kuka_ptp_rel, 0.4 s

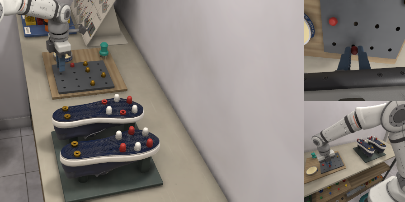R joints -49 27 92 0 61 37, 426 423 837, 0 0 -100, 21 -98 0, 14. Torso joints 294. Base. Camera 281 -868 1663, 30 74 -60, 95 -31 10

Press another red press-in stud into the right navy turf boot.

PTP_REL {A1 7.00, A2 -6.81, A3 3.65, A4 0.00, A5 3.16, A6 -7.01}
GRIP(0.2)
